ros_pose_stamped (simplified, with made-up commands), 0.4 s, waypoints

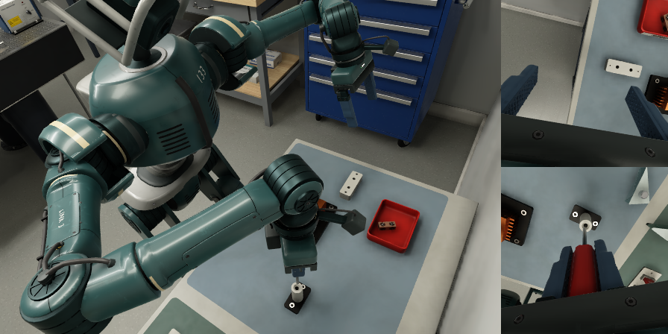R 464 -131 155, 0 -1 -100, 63 -77 1, 24. L 400 276 176, 32 0 -95, 1 -100 0, 102. Base. Camera 622 -361 704, -48 49 -73, 80 58 -13
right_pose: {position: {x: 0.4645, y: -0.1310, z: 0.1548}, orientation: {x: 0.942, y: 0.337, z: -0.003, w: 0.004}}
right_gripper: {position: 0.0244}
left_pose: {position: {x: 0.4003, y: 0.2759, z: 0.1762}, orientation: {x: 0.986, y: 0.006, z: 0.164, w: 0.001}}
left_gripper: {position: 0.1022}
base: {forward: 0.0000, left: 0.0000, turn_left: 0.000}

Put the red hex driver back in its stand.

right_pose: {position: {x: 0.4637, y: -0.1318, z: 0.1137}, orientation: {x: 0.940, y: 0.341, z: -0.003, w: 0.004}}
right_gripper: {position: 0.0002}
left_pose: {position: {x: 0.4003, y: 0.2758, z: 0.1762}, orientation: {x: 0.986, y: 0.006, z: 0.164, w: 0.001}}
